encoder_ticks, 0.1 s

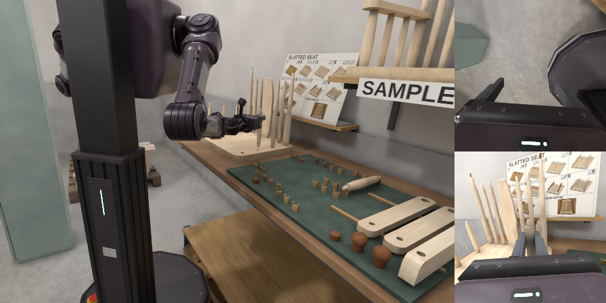R joints -48 4 3 127 30 9 10, 384 -385 950, 88 -48 3, -48 -88 0, 17. L joints 44 43 -124 93 -34 -44 119, 187 270 574, -1 23 -97, -29 -93 -22, 110. Torso joints 741. Base. Camera -720 -475 1162, 93 20 -32, 22 -98 3
1499,2088,2083,3494,2387,2155,2159,17,2551,2533,641,3104,1663,1547,3401,110,741,0,0,2048

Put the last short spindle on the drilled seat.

1504,2088,2082,3486,2387,2158,2160,0,2551,2533,641,3104,1663,1547,3401,110,741,0,0,2048
